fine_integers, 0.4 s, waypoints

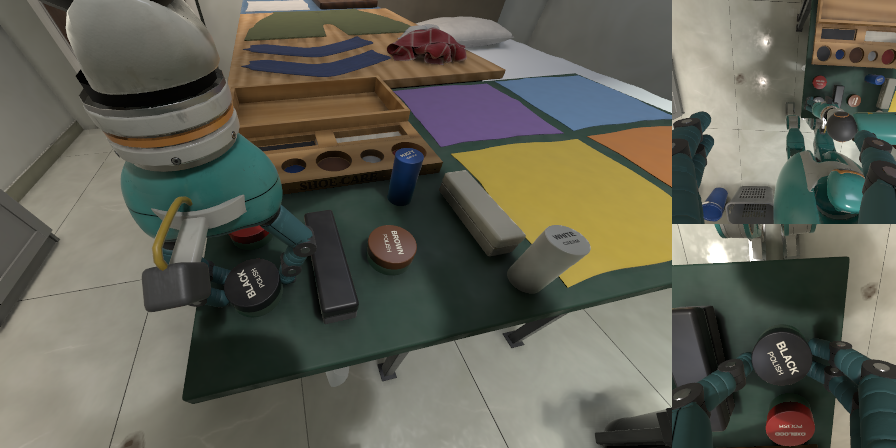R 325 38 823, 0 1 -100, -1 100 1, 44, tips 0 -34 146, 12 29 147, -12 26 147. L 399 182 1254, 0 0 -100, 0 -100 0, 126, tips 0 75 145, 12 -74 147, -12 -74 147. Base. Head -12 48. Camera 185 -16 1042, 65 -14 -74, -21 -98 0
32479,3806,82330,-146,31400,79,4421,0,-3361,14559,1151,2927,14662,-1152,2614,14691,39948,18182,125434,31406,-6,-16,12610,0,7515,14544,1151,-7405,14655,-1152,-7405,14655,0,0,0,-2094,8388

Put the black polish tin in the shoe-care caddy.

32483,3812,83537,-145,31400,80,2836,0,-1934,14258,1152,1726,14462,-1151,1407,14386,39919,18198,125469,31406,-8,-14,12610,0,7515,14544,1152,-7405,14655,-1152,-7405,14655,-3,-1,0,-2096,8380
